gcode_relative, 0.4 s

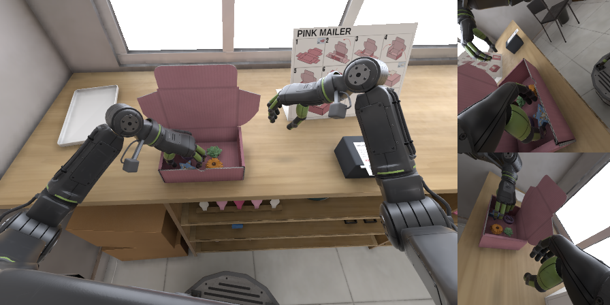R 542 -75 946, 5 13 -99, 35 93 14, 34, tips 15 23 124, 21 72 125, 4 71 125, -12 71 122, -28 74 109. L 434 187 842, 12 2 -99, -21 98 0, 56, tips 15 -11 124, 24 -81 125, 6 -83 125, -10 -40 66, -22 -39 60. Base. Head 8 53. Camera 96 11 1374, 59 8 -80, 14 -99 0

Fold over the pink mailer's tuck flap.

T1 G91 G1 X0.0 Y0.0 Z0.0 A0.0 B0.0 C0.0 S34.1
T2 G91 G1 X0.8 Y0.5 Z70.9 A-1.5 B6.2 C-0.1 S55.8
